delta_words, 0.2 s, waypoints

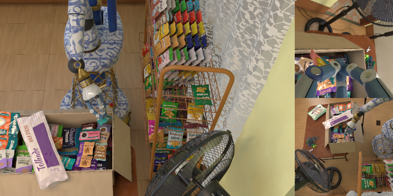R -144 1360 945, 48 66 -58, -45 -37 -81, 2, tips 0 -7 149, -5 2 144, -14 3 151. Camera 1638, 3 79 61, 100 -4 0

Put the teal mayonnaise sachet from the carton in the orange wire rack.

R right 22 away 46 tipnear 1 ccw 9 tipright 2 close 2t500512494i498494497m521493489
